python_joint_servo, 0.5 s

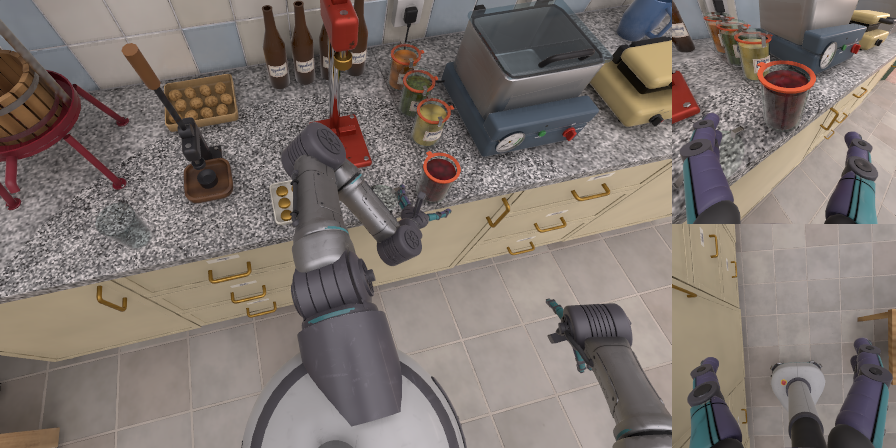R joints 107 -13 52 65 103 54 -15, 417 62 127, 37 1 -93, 3 -100 0, 83, tips 0 -59 91, 8 58 92, -8 58 91. L joints 18 87 118 136 -9 91 30, 271 388 114, 62 67 -40, 73 -68 0, 83, tips 0 56 92, 8 -55 93, -8 -55 94. Torso joints 404. Camera -5 61 763, 10 44 -89, 97 -23 0
right.servo_j([1.864, -0.228, 0.901, 1.141, 1.789, 0.940, -0.268])
right.gripper.move(0.083)
right.move_thumb(0.000, -0.059, 0.091)
right.move_index(0.008, 0.058, 0.092)
right.move_middle(-0.008, 0.058, 0.091)
left.servo_j([0.313, 1.518, 2.058, 2.375, -0.161, 1.593, 0.519])
left.gripper.move(0.083)
left.move_thumb(0.000, 0.056, 0.092)
left.move_index(0.008, -0.055, 0.093)
left.move_middle(-0.008, -0.055, 0.094)
torso.move(0.404)

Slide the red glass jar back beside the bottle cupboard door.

finish()
